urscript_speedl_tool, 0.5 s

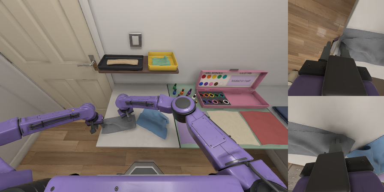R -124 665 345, 1 100 0, 81 -1 58, 0. L -313 665 277, 0 100 0, 99 0 17, 34. Base. Head 0 50. Camera 680, 0 77 64, 100 0 0

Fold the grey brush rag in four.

speedl(in_tool([-0.014, 0.018, 0.000, 0.00, 0.00, 0.00]), a=5) # right
rq_move(241) # right
speedl(in_tool([0.000, 0.000, 0.000, 0.00, 0.00, 0.00]), a=5) # left
rq_move(161) # left
set_base([0.000, 0.000, 0.000])
set_head([0.00, 0.00])
